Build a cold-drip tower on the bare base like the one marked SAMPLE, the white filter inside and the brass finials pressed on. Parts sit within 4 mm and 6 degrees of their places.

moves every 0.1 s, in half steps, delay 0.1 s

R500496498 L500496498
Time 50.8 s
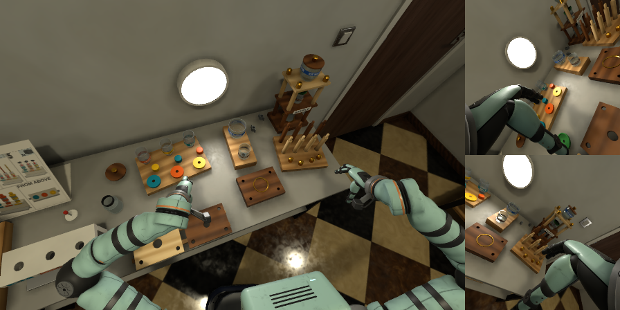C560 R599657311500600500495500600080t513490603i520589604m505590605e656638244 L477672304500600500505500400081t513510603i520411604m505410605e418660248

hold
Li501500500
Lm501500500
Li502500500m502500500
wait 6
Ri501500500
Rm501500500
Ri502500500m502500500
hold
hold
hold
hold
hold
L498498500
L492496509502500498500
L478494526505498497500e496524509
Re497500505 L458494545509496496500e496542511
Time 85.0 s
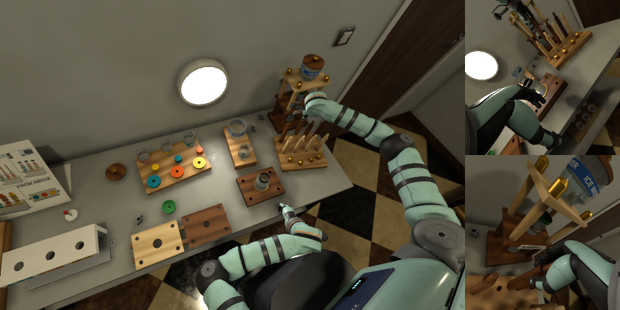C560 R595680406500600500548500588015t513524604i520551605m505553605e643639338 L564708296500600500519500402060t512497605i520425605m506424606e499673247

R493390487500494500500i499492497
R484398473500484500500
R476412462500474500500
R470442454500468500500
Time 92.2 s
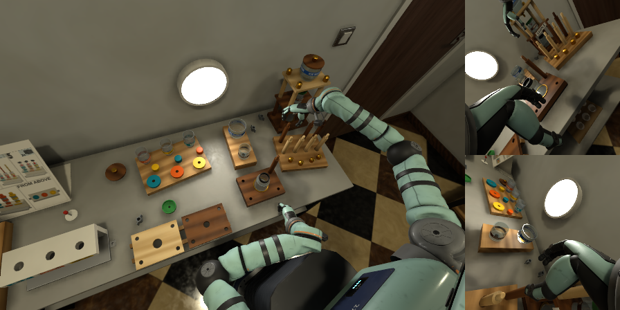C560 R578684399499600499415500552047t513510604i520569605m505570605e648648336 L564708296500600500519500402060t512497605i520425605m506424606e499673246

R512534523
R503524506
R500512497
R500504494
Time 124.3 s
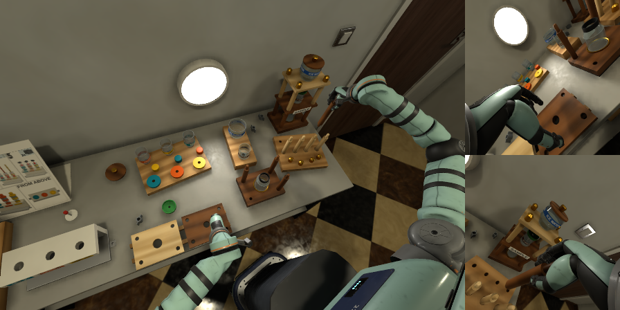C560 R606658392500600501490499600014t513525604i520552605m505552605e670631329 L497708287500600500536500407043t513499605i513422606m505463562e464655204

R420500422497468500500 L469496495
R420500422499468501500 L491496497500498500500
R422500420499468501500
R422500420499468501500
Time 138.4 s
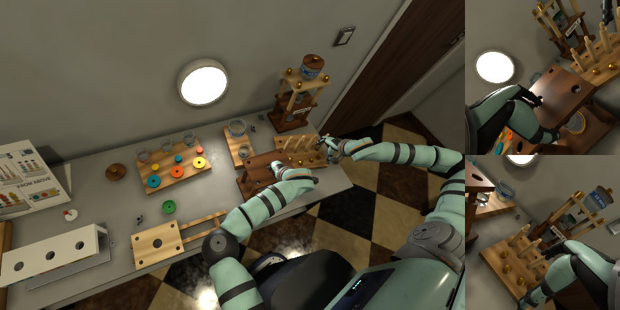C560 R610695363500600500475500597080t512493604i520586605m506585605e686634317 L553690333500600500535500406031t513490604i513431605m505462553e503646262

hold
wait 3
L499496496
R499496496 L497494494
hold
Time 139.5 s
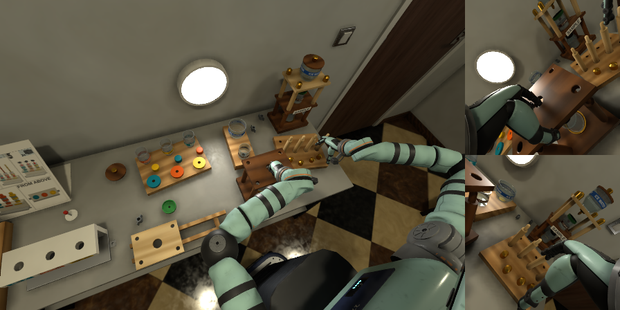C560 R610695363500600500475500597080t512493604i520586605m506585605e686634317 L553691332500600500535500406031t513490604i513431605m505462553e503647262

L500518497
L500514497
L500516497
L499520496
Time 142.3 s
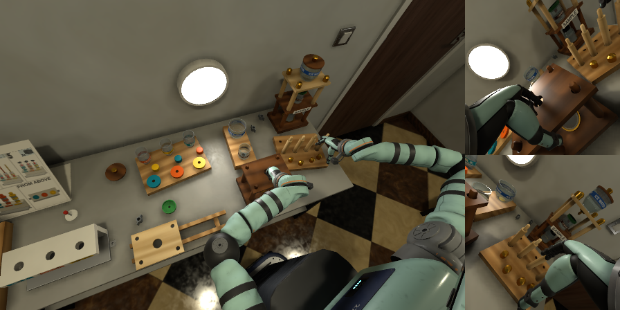C560 R610694364500600500475500597080t512493604i520586605m506585605e684636318 L553699332500600500536500407039t512496605i512426605m505464562e504651261

R434482516501486499500 L472446480500498500500t500493500i500506500
R418478521501484499500 L445454465500494500500t501495500i501505500
R408476522500482500500 L425474451500492500500t500501500i500502500e433482462
R408476522500480500500 L416494446500492500500t500498500i500503500
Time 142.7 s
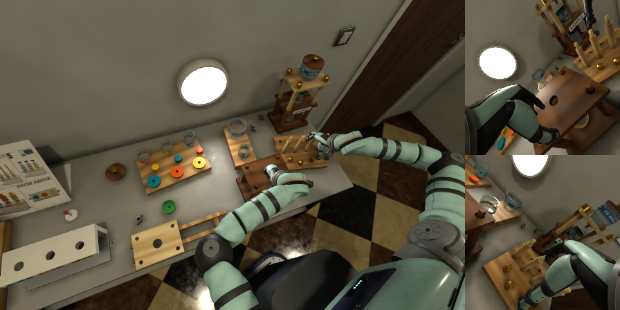C560 R594691368501600500465500594080t512493604i520586605m506585605e672646326 L545690327500600501539501408026t513488605i513434605m505464562e493646256

R412476521501480501500 L413502443499492501500i500503500
R418476521501482501500 L413504443497490500500t501489498i501511498m500500498
R434480516501486501500 L415504444499490499500t500499500i500502500m500500501
R453486510501490501500 L415504444500490500500t500499500i500498500m500500501
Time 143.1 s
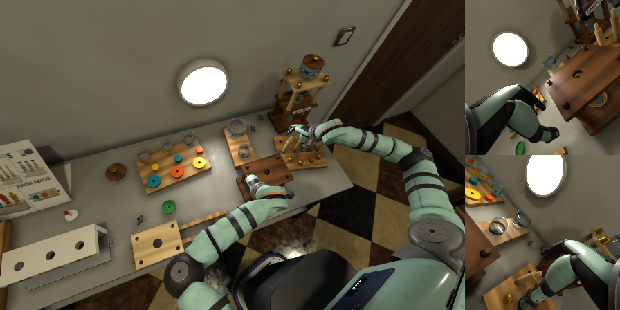C560 R575687373501600499452501587080t512493604i520586605m506585605e657650333 L526690315501600500545500411018t513483604i513441605m505464561e478646242

R476490504 L415502444499490501500m500500501
L415502444499492501500t500501500
L415504444499492501500
L415504444500490500500
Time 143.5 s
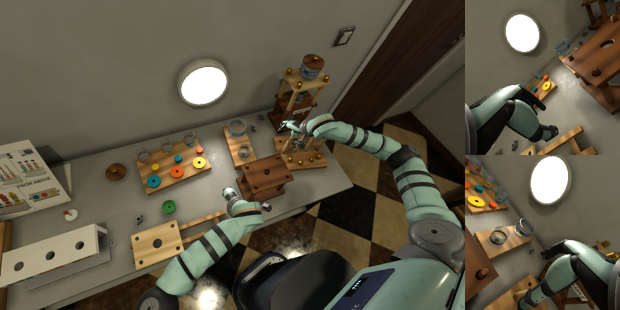C560 R570685375501600500449500586080t512493604i520586605m506585605e654651333 L507691304500600501551500414022t513484604i513437605m505464562e467645225

L416504446500490500500
L418506447499492501500
L420520450499492501500
L432536458500492500500
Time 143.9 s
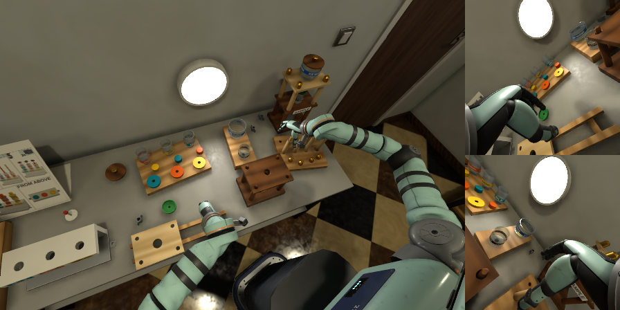C560 R570685375500600500449500586080t512493604i520586605m506585605e654651333 L488693292500600501556501417022t513485604i513437605m505464562e461644207

L459544473
L484542487500498500500
L497526494
hold
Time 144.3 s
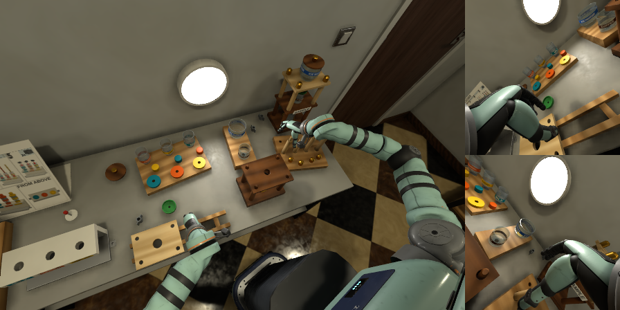C560 R570685375500600500449500586080t512493604i520586605m506585605e654651333 L480703287500600500559500419022t513485604i513437605m505464562e461647201

L503498500
hold
hold
hold
R501498499
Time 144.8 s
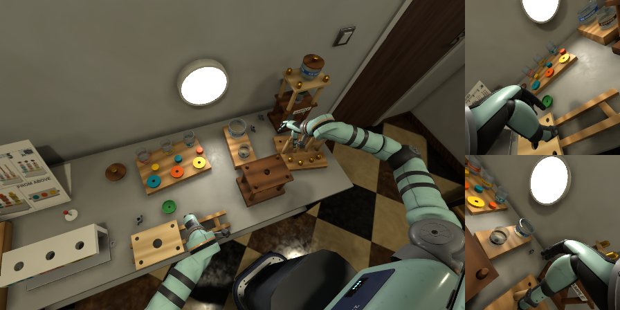C560 R571686375500600500449500586080t512493604i520586605m506585605e654651333 L480703287500600500559500419022t513485604i513437605m505464562e462647201

R503498500 L503496500
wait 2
L501498499
hold
B501503499
B504510495
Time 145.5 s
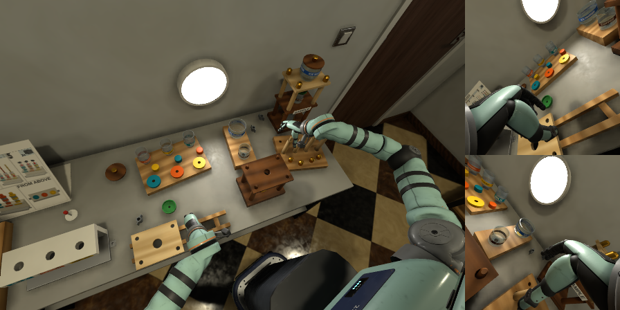C560 R571686375500600500449500586080t512493604i520586605m506585605e654651333 L480703288500600500559500419022t513485604i513437605m505464562e461648202

B509520489
B514530484
B519539480
B522547476
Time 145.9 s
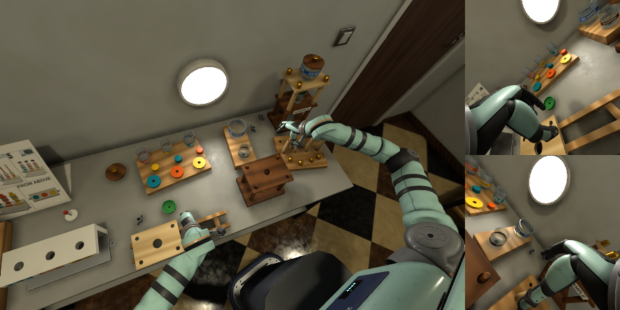C560 R566686374500600500452500588080t512493604i520586605m506585605e645651328 L473703290500600500556501417022t513485604i513437605m505464562e447648205

B525553472
B526556470
B527557469
B527557470
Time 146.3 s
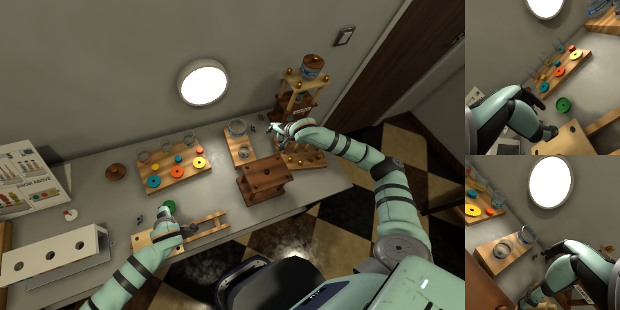C560 R552686370500600500461500592080t512493604i520586605m506585605e628651318 L450703296500600501547500412022t513485604i513437605m505464562e420648214

B527556471
B525551473
B522545475
B517538480
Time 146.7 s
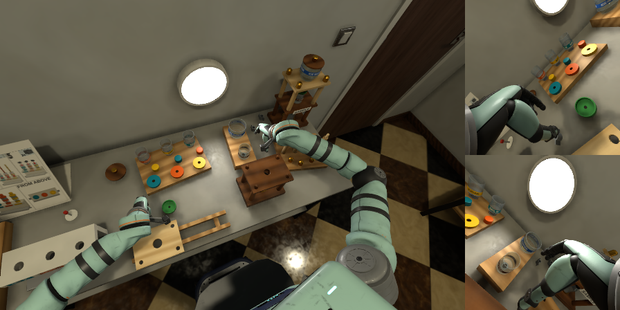C560 R540686369501600500468500595080t512493604i520586605m506585605e612651311 L433704303501600500540500409022t513485604i513437605m505464562e395648224

B513529485
B509519490
B504509495
hold
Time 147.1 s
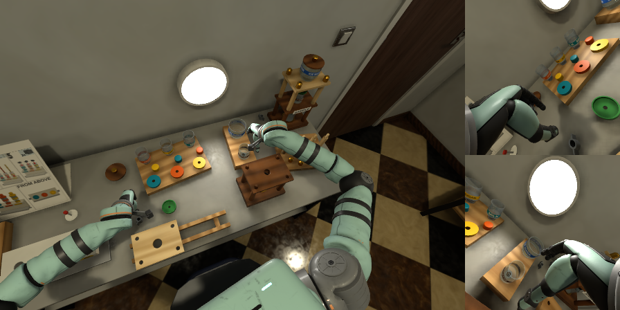C560 R534685369501600500472500596080t512493604i520586605m506585605e605651308 L425704307501600500536500407022t513485604i513437605m505464562e386648229

hold
hold
hold
hold
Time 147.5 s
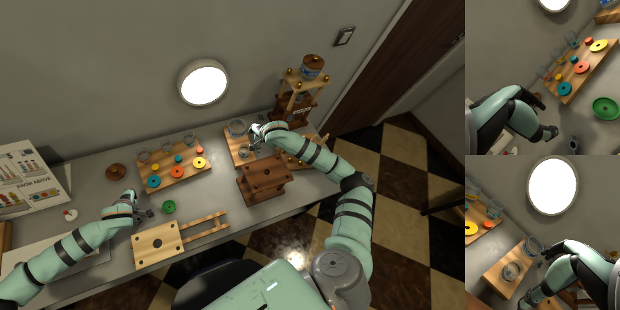C560 R535686369500600500472500596080t512493604i520586605m506585605e605651308 L426703307500600500536500407022t513485604i513437605m505464562e386648229

hold
hold
hold
R497516510500504500500
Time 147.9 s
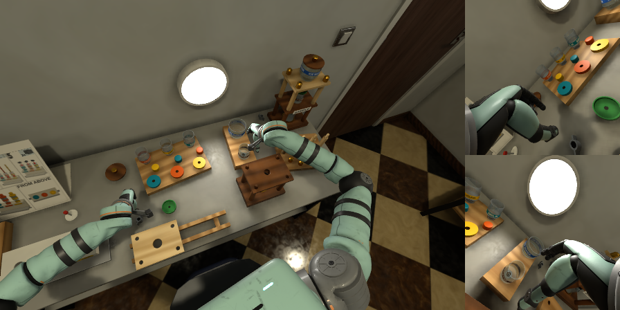C560 R535686369500600500472500596080t512493604i520586605m506585605e605651308 L426703307500600500536500407022t513485604i513437605m505464562e386648229

R488538521500506500500
R481558533500510500500
R478568538502512501500
R484562528502508501500
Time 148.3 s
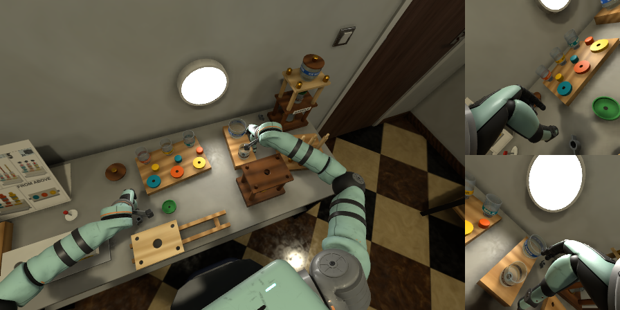C560 R531698376500600499479501598080t512493604i520586605m506585605e597658310 L426703307500600500536500407022t513485604i513437605m505464562e386648229

R492548514502504501500
R497532505
R500518500
R501510498
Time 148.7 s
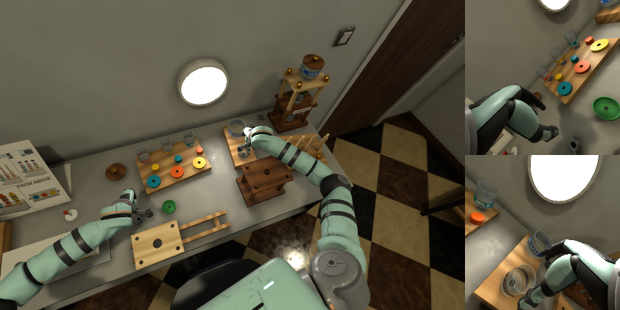C560 R530706378500600500481500598080t512493604i520586605m506585605e594662309 L426703307500600500536500407022t513485604i513437605m505464562e386647229

R501504498
hold
hold
hold
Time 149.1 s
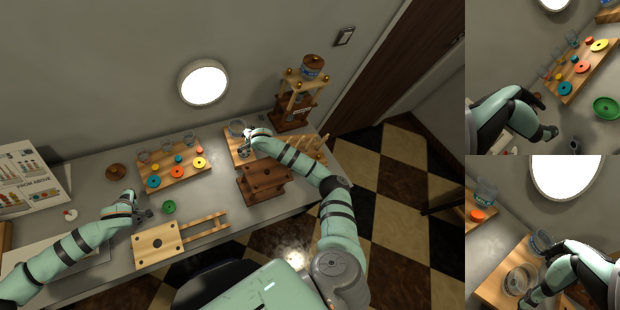C560 R530707379500600500481500598080t512493604i520586605m506585605e594662309 L426703307500600500536500407022t513485604i513437605m505464562e386648229

R499512497t500506500i500497500m500494500
R498530499
R500536500500502500500i500497500
R501534498t500504500i500497500m500495501
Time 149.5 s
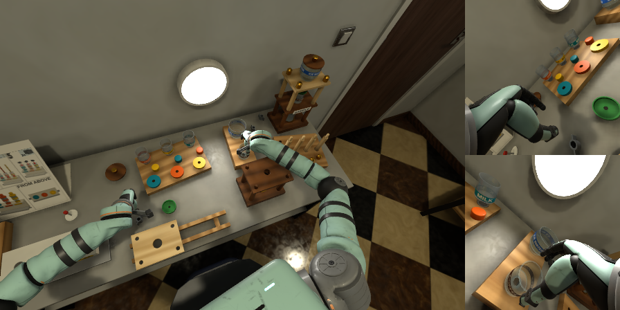C560 R530713379500600500481500598070t512498604i520582606m506580605e593665308 L426703307500600500536500407022t513485604i513437605m505464562e386648229

R501528498t500505500i500496500m500495500
R501522498t500506500m500495500
Rt500505500i500497500m500495500
Rt500505500i500497500m500495500
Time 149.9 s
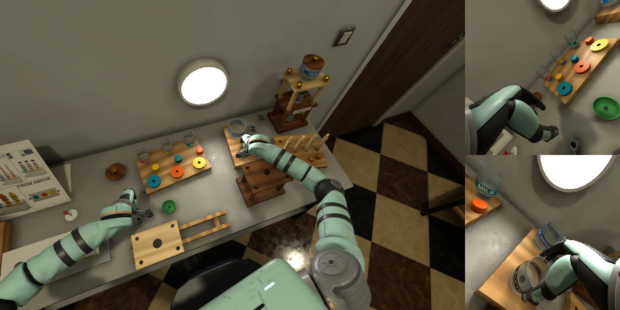C560 R530718379500600500482500598060t512504604i520578606m506574605e592667308 L426703307500600500536500407022t513485604i513437605m505464562e386648229

R501498498t500505500i500497500m500495500
Rt500505500i500497500m500495500
Rt500499500i500494500m500499500
Rt500501500i500501500
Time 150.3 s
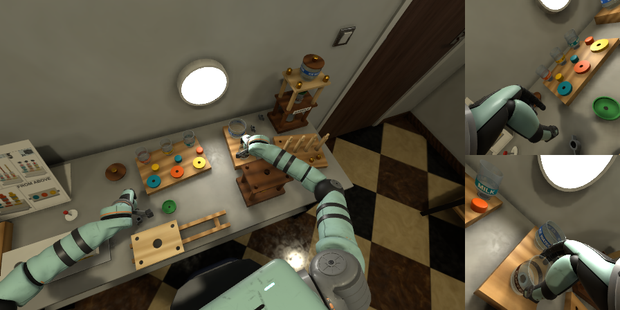C560 R530718379500600500482500598053t513506604i520574606m506571605e592667308 L426703307500600500536500407022t513485604i513437605m505464562e386648229

Rt500506500i500501500m500497500
Rt501511500i500499500m500495499
Rt501512499m500494499
hold
Rt500511499i500497500m500492499
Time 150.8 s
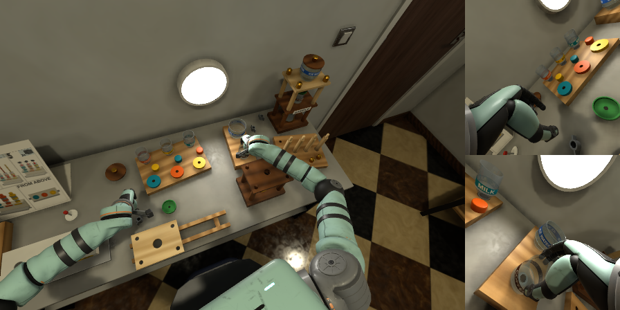C560 R530718379500600500482500598050t513509605i520573606m506572605e592667308 L426703307500600500536500407022t513485604i513437605m505464562e386648229

Rm500491499
Ri500497500
R499494497 L497498498
R499478497 L476500498500496500500
R501462498 L449504496500490500500
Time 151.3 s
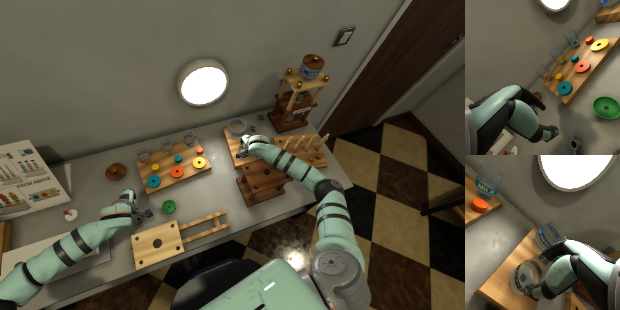C560 R530716379500600500482500598050t513509604i520572606m506571605e592667308 L422704307500600500539500408022t513485604i513437605m505464562e385647228

R501458498 L424506496500484500500
R499460497 L409508494500482500500
R501474498 L402510494500482500500
L399510495502480501500
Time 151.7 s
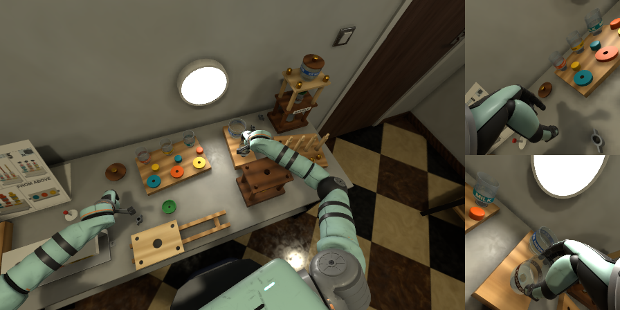C560 R530710379500600500482500598050t513509604i520572606m506571605e593664309 L401707307501600500551500414022t513485604i513437605m505464562e383645221

L399510495501480503500
L403510497499480502500
L402510494500480500500
Rt498510499 L402510494502480501500e499496497
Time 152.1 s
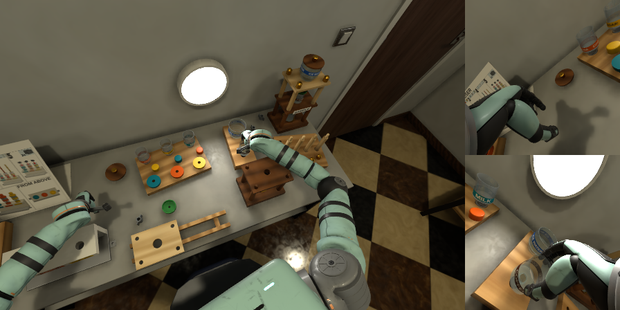C560 R530710379500600500482500598050t513509604i520572606m506571605e593664309 L382709306501600500562499421022t513485604i513437605m505464562e382644217

L404510495501480503500
L403510497501480503500
L404512495500482500500
L408518496500482500500
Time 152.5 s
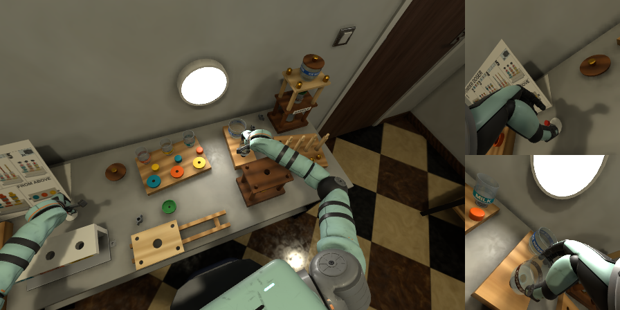C560 R530710379500600500482500598050t512509604i520572606m506571606e593664309 L357713305501600500574499433022t513485604i513437605m505464562e382645218

L433530496501486503500
Rt501511499 L462540499501492503500
L482532499
L497520498
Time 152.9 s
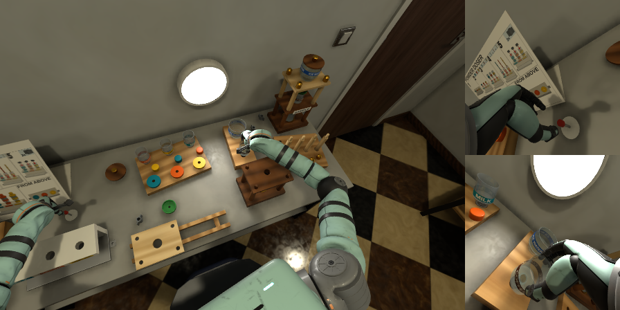C560 R530710379500600500482500598050t512509604i520572606m506571606e593664309 L349720305500600500577500437022t513485604i513437605m505464562e384650222

L504510498
L504504498
hold
hold
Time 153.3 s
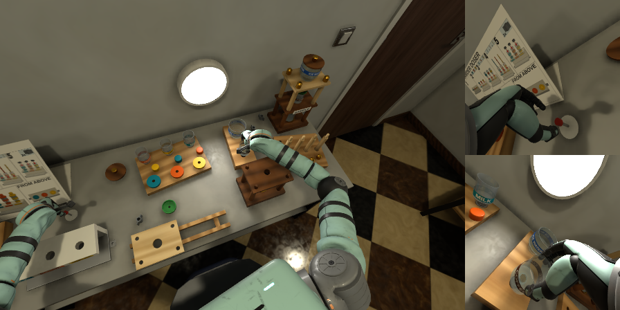C560 R530710379500600500482500598050t512509604i520572606m506571606e593664309 L349722305500600500577500437022t513485604i513437605m505464562e385651222

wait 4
L504496498
hold
hold
hold
L501518498
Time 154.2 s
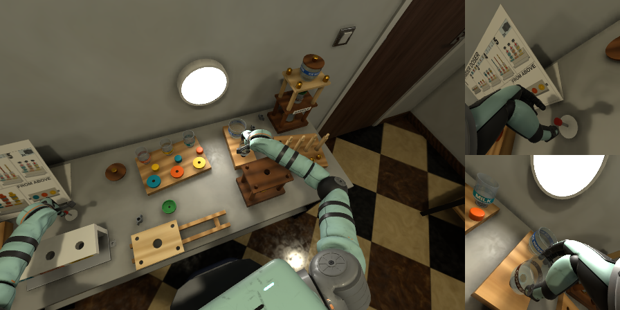C560 R530710379500600500482500598050t512509604i520572606m506571606e593664309 L349722305500600500577500437022t513485604i513437605m505464562e384651222

L499538497
L499538497
L501528498
L501514498
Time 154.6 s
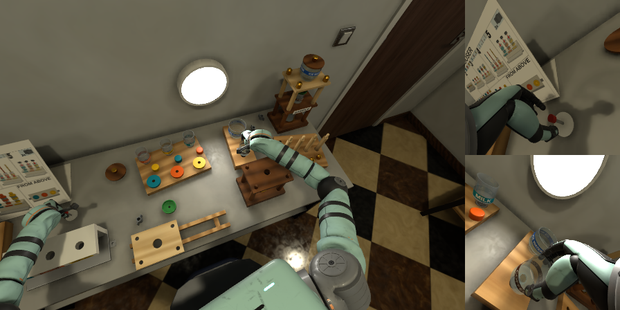C560 R530710379500600500482500598050t512509604i520572606m506571606e593664309 L349730305500600500577500437022t513485604i513437605m505464562e387656225

hold
hold
hold
Lt500495500i500505500
hold
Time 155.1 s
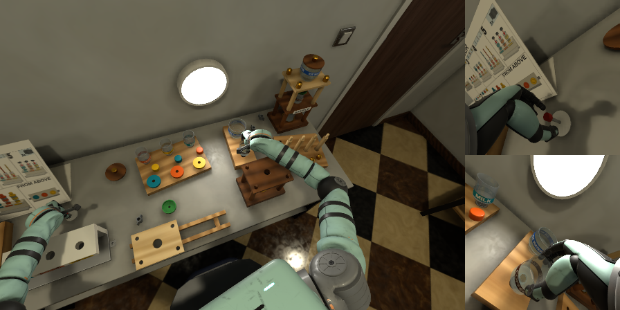C560 R530710379500600500482500598050t512509604i520572606m506571606e593664309 L349731305500600500577500437019t513483604i513438605m505464562e387656225

Lt500495500
Lt500496500i500505500
Lt500496500i500505500
hold
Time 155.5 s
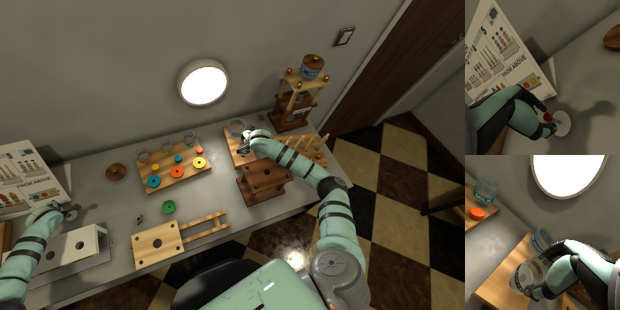C560 R530710379500600500482500598050t512509604i520572606m506571606e593664309 L349731305500600500577500437012t513478604i513443605m505464562e387656225

Lt500496500i500505500
Lt500496500i500505500
Li500505500
Lt499496500i500505500
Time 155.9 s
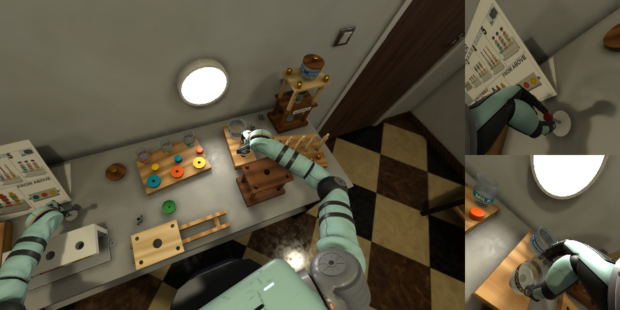C560 R530710379500600500482500598050t512509604i520572606m506571606e593664309 L349731305500600500577500437006t513474604i513449605m505464562e387656225

Lt500496500i501505500
Lt500499499i500502499
Lt501495499i501506498m500500499
Lt501494498i501507497m500500497
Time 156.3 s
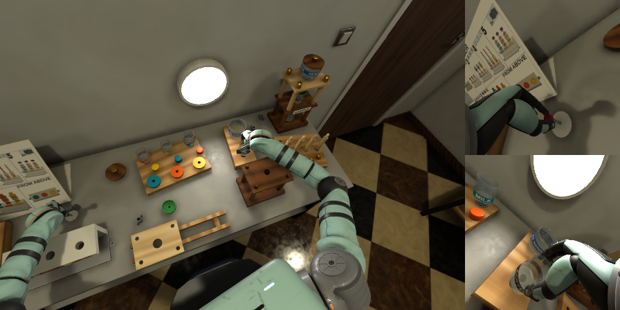C560 R530710379500600500482500598050t512509604i520572606m506571606e593664309 L349731305500600500577500437004t513474604i513451605m505464562e387656225

Lt501492498
Lm500500497
Lm500500497
hold
Lm500500497
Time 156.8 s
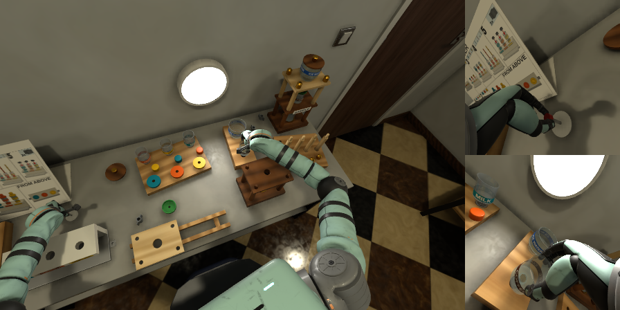C560 R530710379500600500482500598050t512509604i520572606m506571606e593664309 L349731305500600500577500437003t513473604i513451605m505463558e387656225

R491488492500496500500 L504482498
R472476481500492500500 L507456500
R452464470500488500500 L526440503500506500500m500500498e485464489
R437452461500484500500 L555436509500514500500e485460487
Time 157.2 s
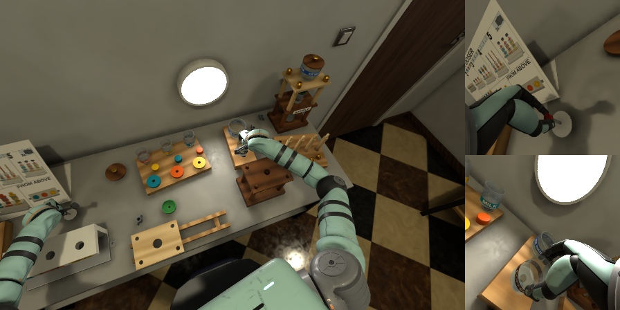C560 R524706375500600500476500597050t512509604i520572606m506571606e591663310 L351724305499600500576501435003t513473604i513451605m505463556e385651222

R431444456500482500500t502511499m500491498 L580442514500520500500
R426444455500480500500 L594452517500524500500
R426444455500480500500 L597458519501526498500
R428444456500482500500 L599460520499526497500
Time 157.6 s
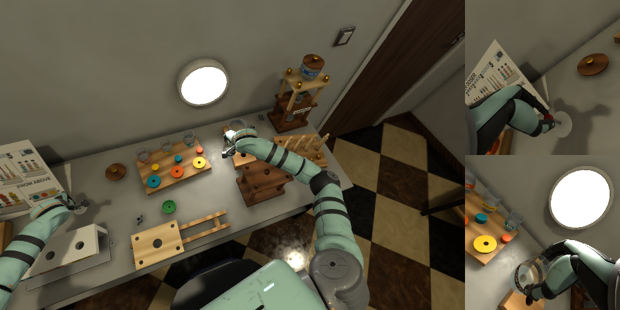C560 R507694366500600500462500593050t514509604i520572606m506571605e584660313 L370713309499600501564501423003t513473604i513451605m505463555e383646220

R426446455499482502500t499511500 L599460520498526499500
R426446455499480502500 L597460519500526500500
R428444456500480500500 L588464516501522498500
R429444455500482500500 L568472509499518497500
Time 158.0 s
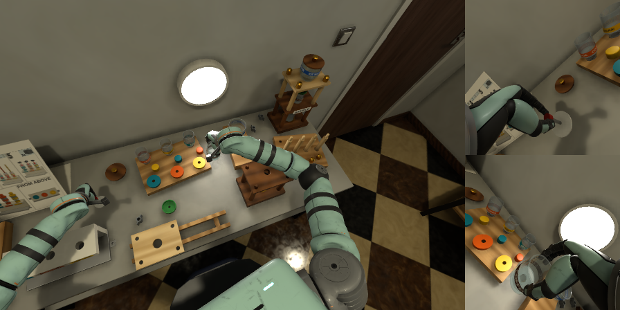C560 R489681355500600500448500585050t514509605i520572606m506571605e573656317 L392705314500600501548501412003t513473604i513451605m505463555e383644222

R427444454499482502500 L544480507498512499500
R426444455499480502500 L521490503500506500500
R437450461500482500500
R451460469500486500500
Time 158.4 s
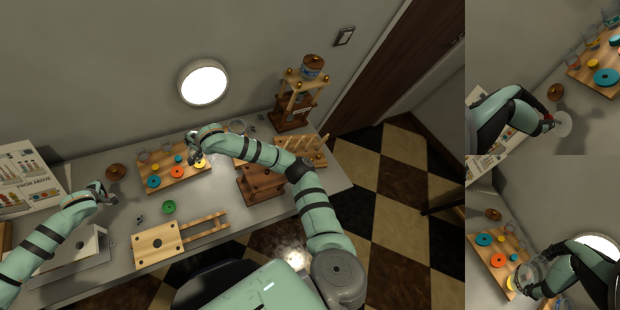C560 R474671347500600500437500577050t514509605i520572606m506571605e560650319 L396704315500600500544500410003t513473604i513451605m505463555e383644224

R471474479t498511499
R492488491
hold
hold
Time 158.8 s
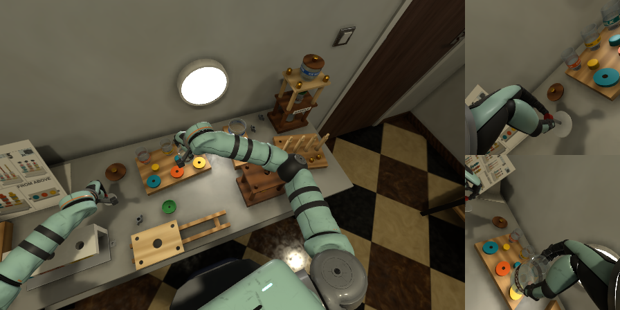C560 R471669345500600500435500576050t512509605i520572606m506571605e557648319 L396704315500600500544500410003t513473604i513451605m505463555e383644224

hold
R503496499500498500500 L501496498
hold
L501496498
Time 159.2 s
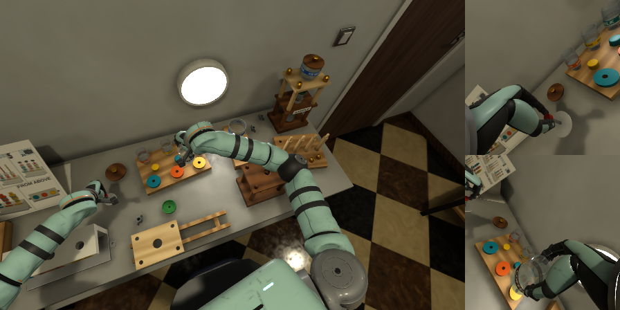C560 R471669345500600500435500576050t512509605i520572606m506571605e557648319 L396704315500600500544500410003t513473604i513451605m505463555e383644224

R504496498
hold
hold
hold
B498495500
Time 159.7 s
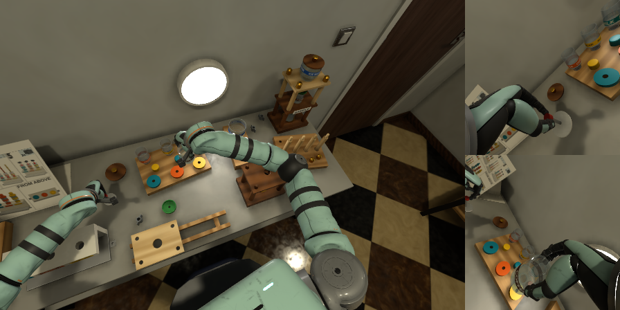C560 R471669345500600500435500576050t512509605i520572606m506571605e557648319 L396704315500600500544500410003t513473604i513451605m505463555e383644224

B494485500
Rt501511499 B489475500
B484465500
B481457500
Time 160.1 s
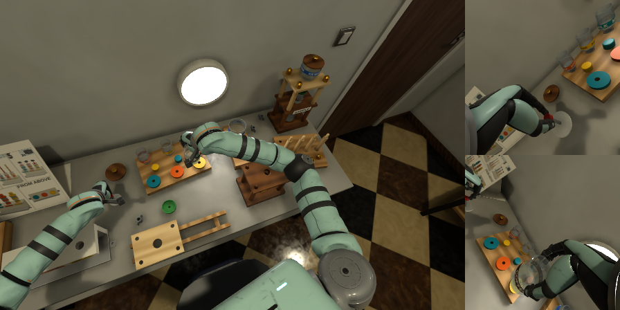C560 R484669344501600500435500576050t513509605i520572606m506571605e569648319 L409704314500600500544500410003t513473604i513451605m505463555e394644223

B478450500
B476445500
B475442500
B474441500
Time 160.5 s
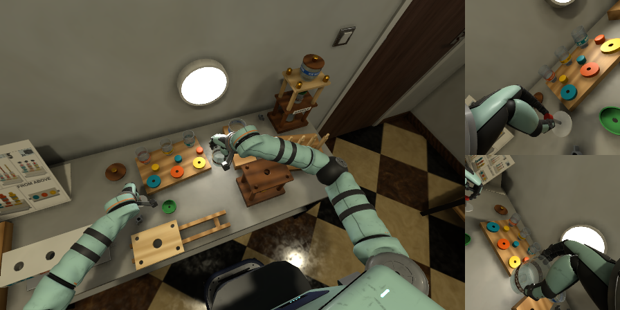C560 R508669343500600500435500576050t513509605i520572606m506571605e594648318 L433703313500600500544500410003t513473604i513451605m505463555e420644222

B474442500
B476445500
B478449500
B480455500
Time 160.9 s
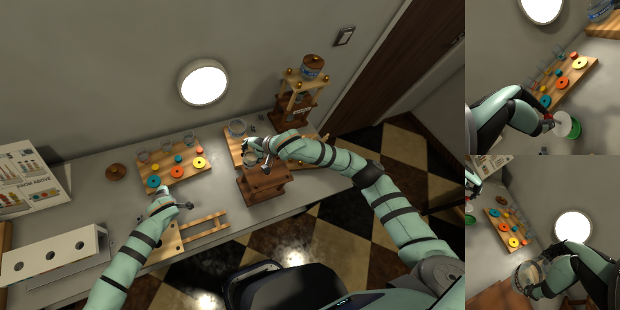C560 R538669342500600500435500576050t513509605i520572606m506571605e620648317 L463703312500600500544501410003t513473604i513451605m505463555e447644221

B483462500
B487471500
B492481500
B496492500
